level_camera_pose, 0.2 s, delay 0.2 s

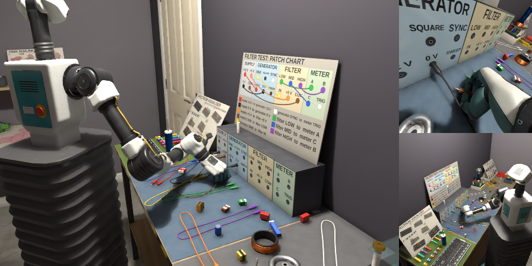R 79 629 1207, 19 95 24, 79 0 -61, 0, tips 17 35 106, 19 56 107, 6 45 64, -10 41 57, -21 41 52. Base. Camera 637, -1 32 95, 100 3 0
R520657552519595524579500439000t500500500i500500500m500500500r500500500l500500500 B500500500

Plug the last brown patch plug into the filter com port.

R527645542525595517571494430000t501509496i502490495m500500499r499501498l500501499
